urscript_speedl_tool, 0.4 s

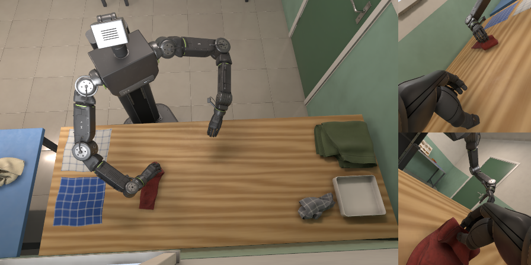R -242 1383 356, 30 88 36, 56 -47 69, 4, tips 14 34 103, 18 51 105, 3 50 105, -11 46 102, -24 48 92. L 70 1315 559, -6 99 -13, 38 14 91, 52, tips 12 -7 105, 18 -71 105, 3 -72 105, -11 -72 102, -23 -72 92. Base. Camera 2217, 0 92 38, 100 0 0

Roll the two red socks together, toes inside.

speedl(in_tool([-0.001, -0.029, 0.013, 0.10, 0.06, -0.10]), a=5) # right
rq_move(255) # right
set_thumb([0.001, 0.003, -0.001]) # right
set_index([0.001, -0.003, -0.001]) # right
set_middle([0.002, -0.002, 0.001]) # right
set_ring([0.000, -0.003, 0.000]) # right
set_little([0.001, -0.003, 0.000]) # right
speedl(in_tool([0.000, 0.000, 0.000, 0.00, 0.00, 0.00]), a=5) # left
rq_move(89) # left
set_thumb([0.000, 0.000, 0.000]) # left
set_index([0.000, 0.000, 0.000]) # left
set_middle([0.000, 0.000, 0.000]) # left
set_ring([0.000, 0.000, 0.000]) # left
set_little([0.000, 0.000, 0.000]) # left
set_base([0.000, 0.000, 0.000])
